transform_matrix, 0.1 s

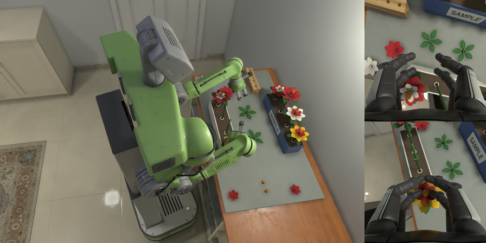R 405 -50 213, 31 54 -78, 87 -50 -1, 0, tips 18 -8 145, 18 6 144, -18 14 146, -18 -14 146. L 566 184 215, 34 -1 -94, -4 -100 0, 40, tips 18 28 147, 18 -28 147, -18 -28 147, -18 28 147. Base. Camera -101 -500 1314, 22 48 -85, 92 -39 2
right matrix: 0.393 0.867 0.308 0.405 0.675 -0.499 0.543 -0.050 0.624 -0.005 -0.781 0.213; gripper: 0.000; thumb: 0.018 -0.008 0.145; index: 0.018 0.006 0.144; middle: -0.018 0.014 0.146; ring: -0.018 -0.014 0.146
left matrix: 0.938 -0.038 0.344 0.566 -0.037 -0.999 -0.009 0.184 0.344 -0.004 -0.939 0.215; gripper: 0.040; thumb: 0.018 0.028 0.147; index: 0.018 -0.028 0.147; middle: -0.018 -0.028 0.147; ring: -0.018 0.028 0.147
base: 0.000 0.000 0.000

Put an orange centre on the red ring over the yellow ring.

right matrix: 0.393 0.866 0.309 0.405 0.675 -0.500 0.543 -0.050 0.624 -0.004 -0.781 0.211; thumb: 0.018 -0.007 0.145; index: 0.018 0.004 0.144; middle: -0.018 0.007 0.143; ring: -0.018 -0.006 0.143
left matrix: 0.939 -0.038 0.343 0.566 -0.037 -0.999 -0.009 0.184 0.343 -0.005 -0.939 0.215; gripper: 0.039; ring: -0.018 0.028 0.146
